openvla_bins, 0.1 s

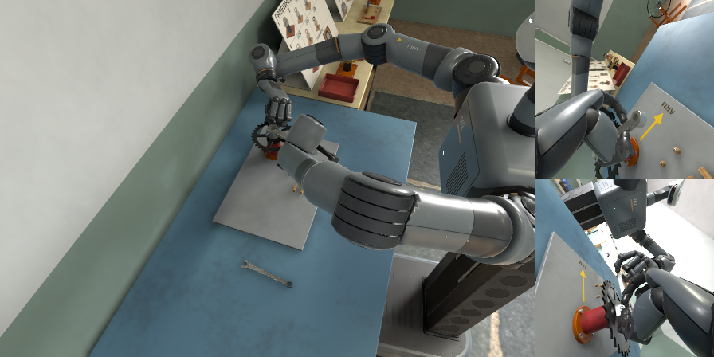R 21 -155 1059, -17 96 20, 55 27 -79, 0, tips 16 35 107, 25 55 110, 6 44 68, -13 40 60. L 97 -94 1011, -25 42 87, -41 77 -49, 4, tips 17 -32 108, 25 -59 109, 6 -45 63, -14 -43 56. Camera 1682, -3 -61 -79

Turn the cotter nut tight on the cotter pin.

128 128 128 126 130 127 0 127 124 130 128 132 131 128 128 128 128 128 128 128 128 128 128 128 128 0 128 128 128 128 128 128 128 128 128 128 128 128
